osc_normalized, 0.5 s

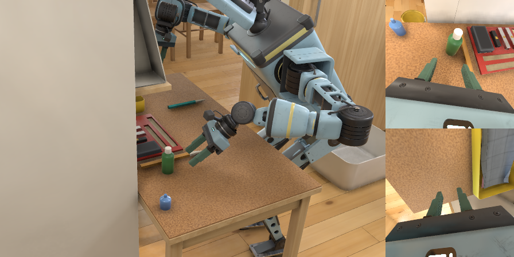R 517 -181 129, 21 -2 -98, 95 24 20, 35. L 524 427 56, 72 -8 -69, -10 -99 1, 60. Base. Camera 845 1503 796, -25 -83 -50, -96 26 4

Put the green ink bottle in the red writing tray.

[0.000, 0.000, 0.000, 0.000, 0.000, 0.000, 0.37, 0.203, -0.026, -0.068, 0.000, 0.000, 0.000, -0.10, 0.000, 0.000, 0.000]
